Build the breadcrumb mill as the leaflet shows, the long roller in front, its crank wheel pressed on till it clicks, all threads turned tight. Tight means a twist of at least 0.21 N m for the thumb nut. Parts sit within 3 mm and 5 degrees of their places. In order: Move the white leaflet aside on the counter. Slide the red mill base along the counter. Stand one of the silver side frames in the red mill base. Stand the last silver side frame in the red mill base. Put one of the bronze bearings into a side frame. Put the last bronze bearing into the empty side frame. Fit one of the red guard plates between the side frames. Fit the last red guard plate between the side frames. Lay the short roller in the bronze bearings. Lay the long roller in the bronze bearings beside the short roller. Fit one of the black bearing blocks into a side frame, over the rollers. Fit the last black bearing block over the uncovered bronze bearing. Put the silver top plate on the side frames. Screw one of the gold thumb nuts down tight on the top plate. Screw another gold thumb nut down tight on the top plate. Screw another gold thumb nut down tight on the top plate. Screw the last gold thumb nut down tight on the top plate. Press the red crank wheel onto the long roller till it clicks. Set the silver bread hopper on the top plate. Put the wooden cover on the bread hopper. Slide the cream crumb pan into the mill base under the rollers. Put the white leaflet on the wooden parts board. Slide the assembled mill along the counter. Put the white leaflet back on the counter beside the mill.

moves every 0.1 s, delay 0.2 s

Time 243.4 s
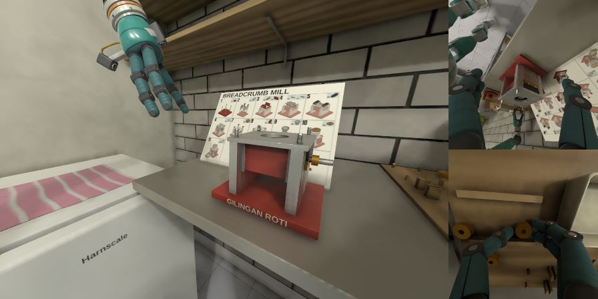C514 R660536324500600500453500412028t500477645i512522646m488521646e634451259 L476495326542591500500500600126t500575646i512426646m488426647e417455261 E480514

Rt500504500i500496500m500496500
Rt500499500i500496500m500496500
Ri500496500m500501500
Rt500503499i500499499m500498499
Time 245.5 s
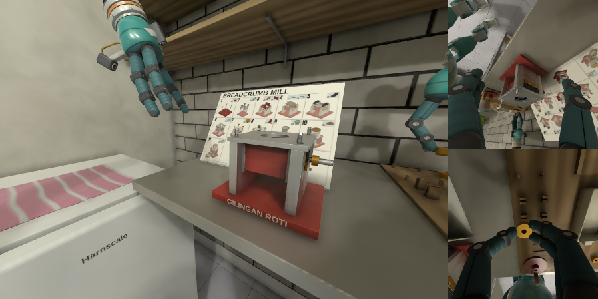C514 R604511324500600501591500458018t500482645i512516646m488516646e633446257 L476495326542591500500500600126t500575646i512426646m488426647e417455261 E480514

R451485501499449501500
R451486500499449501500e486506529
R451486500499449501500
R450485501499449501500
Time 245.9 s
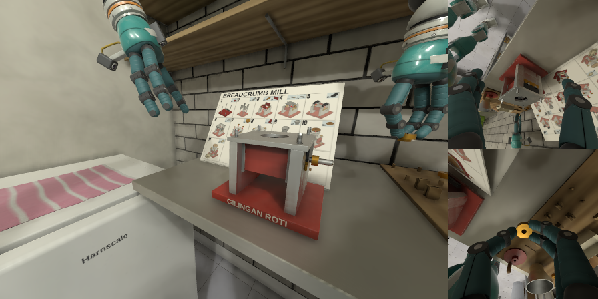C514 R580504324500600500591500541017t500482645i512516646m488516646e629449268 L476495326542591500500500600126t500575646i512426646m488426647e417455261 E480514

R449487500499449501500
R448487501499449501500
R447487501499449501500e467503535
R445489501499449501500
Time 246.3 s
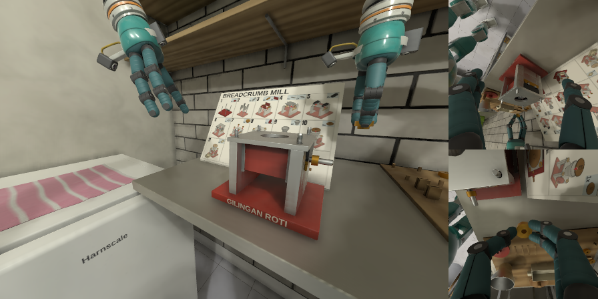C514 R558498324500600500537500593017t500482645i512516646m488516646e618452283 L476495326542591500500500600126t500575646i512426646m488426647e417455261 E480514

R443490500500450501500
R442494500500452501500
R442495500499455501500
R445497500499460501500
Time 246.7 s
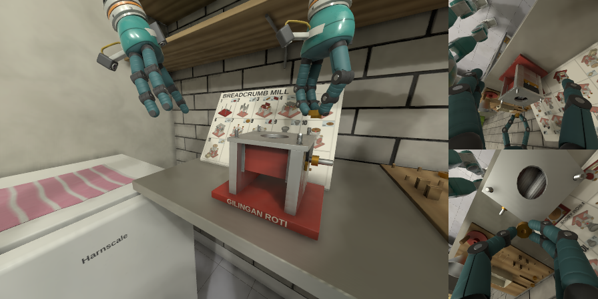C514 R534494324500600500465500594017t500482645i512516646m488516646e601454298 L476496326542591500500500600126t500575646i512426646m488426647e417455261 E480514

R450499500500466500500e455501517
R456502500500472500500e461500512
R464506500500478501500
R478511500500488501500
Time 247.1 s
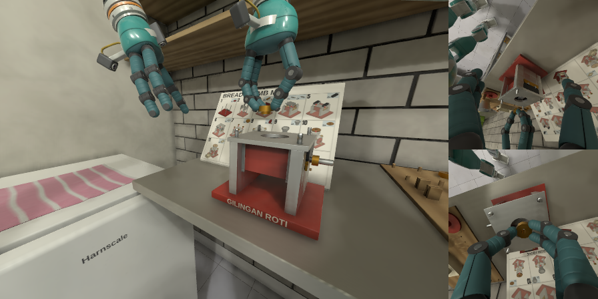C514 R512493324500600500423500564017t500482645i512516646m488516646e581455306 L476495326542591500500500600126t500575646i512426646m488426647e417455261 E480514

R490513500500495500500
R497509500
hold
hold
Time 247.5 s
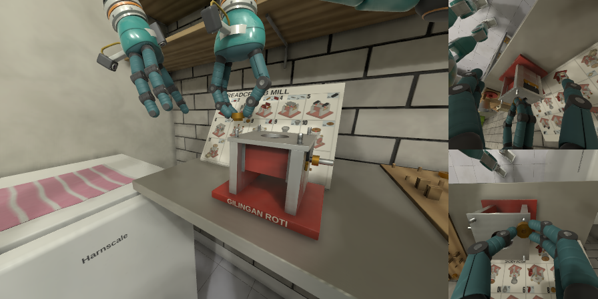C514 R506498324500600500416501554017t500482645i512516646m488516646e575457308 L476495326542591500500500600126t500575646i512426646m488426647e417455261 E480514

hold
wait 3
R501501499501500502500
R501503498501501503500
R501504498501501504500
